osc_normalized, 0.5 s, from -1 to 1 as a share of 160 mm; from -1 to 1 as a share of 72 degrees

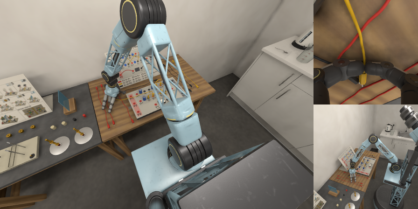R 682 244 1, 8 18 -98, -72 69 7, 0, tips 0 -14 154, 30 123 158, 0 7 155, -30 112 167. Base. Camera 4 173 789, 51 -24 -83, -43 -90 0

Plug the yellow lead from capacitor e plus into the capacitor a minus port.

[-0.006, -0.012, 0.172, 0.000, 0.000, 0.000, 1.00, 0.000, 0.019, -0.001, 0.000, -0.021, 0.014, 0.000, -0.024, -0.006, 0.000, -0.015, 0.008, 0.000, 0.000, 0.000]
